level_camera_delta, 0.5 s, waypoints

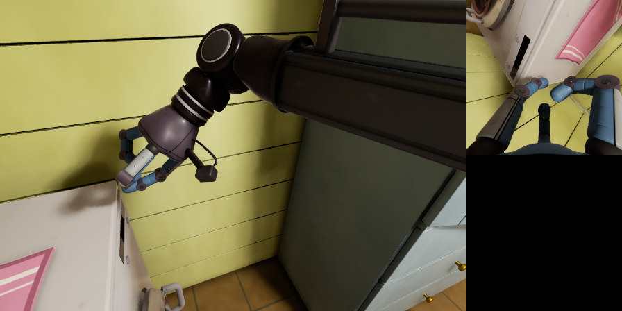R -164 253 283, -66 72 -23, -68 -69 -24, 9, tips 0 0 147, 16 9 108, -16 10 108. Camera 1196, 1 57 82, 100 -1 0

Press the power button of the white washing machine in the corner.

R500628500501500498501t500500500i500500500m500500500
